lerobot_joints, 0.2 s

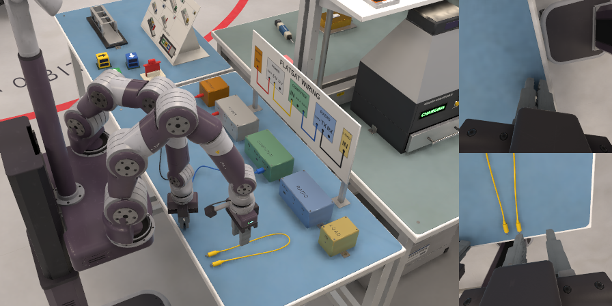R joints 19 8 28 117 0 27 -20, 344 -288 180, 1 0 -100, 3 -100 0, 32. L joints -49 38 31 108 -5 3 -59, 265 -48 22, 1 0 -100, -92 39 -1, 7. Torso joints 790. Base. Camera -120 -1123 1349, 34 66 -67, 90 -44 1
{"right_j1.pos": 19.0, "right_j2.pos": 7.9, "right_j3.pos": 27.8, "right_j4.pos": 117.1, "right_j5.pos": -0.2, "right_j6.pos": 26.7, "right_j7.pos": -20.4, "right_grip.pos": 34, "left_j1.pos": -49.4, "left_j2.pos": 38.0, "left_j3.pos": 30.6, "left_j4.pos": 107.7, "left_j5.pos": -5.1, "left_j6.pos": 3.3, "left_j7.pos": -58.7, "left_grip.pos": 7, "t1.pos": 789.6, "forward.pos": 0.0, "left.pos": 0.0, "turn_left.pos": 0.0}

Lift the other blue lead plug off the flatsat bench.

{"right_j1.pos": 19.0, "right_j2.pos": 7.8, "right_j3.pos": 27.8, "right_j4.pos": 117.2, "right_j5.pos": -0.2, "right_j6.pos": 26.6, "right_j7.pos": -20.3, "right_grip.pos": 34, "left_j1.pos": -47.9, "left_j2.pos": 32.4, "left_j3.pos": 28.8, "left_j4.pos": 111.3, "left_j5.pos": -2.4, "left_j6.pos": 7.2, "left_j7.pos": -54.9, "left_grip.pos": 0, "t1.pos": 789.6, "forward.pos": 0.0, "left.pos": -0.1, "turn_left.pos": 0.0}
